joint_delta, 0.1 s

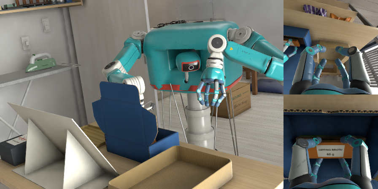R joints 76 7 -58 54 66 -93 23, 520 11 53, -1 0 -100, 82 57 -1, 67, tips 0 -40 122, 40 0 123, 0 41 123, -41 0 123. L joints 46 58 -26 134 62 -107 20, 423 268 188, 43 0 -90, -64 71 -31, 38, tips 0 25 123, 26 0 123, 0 -26 123, -26 0 123. Torso joints 388. Base. Camera 1584 817 584, -78 -57 -26, -56 82 -12

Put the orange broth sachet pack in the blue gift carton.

R496497497495496507498486t500505499i493500499m500492499r508500499 L500500500500500500500501t500500500i500500500m500500500r500500500 B500500500
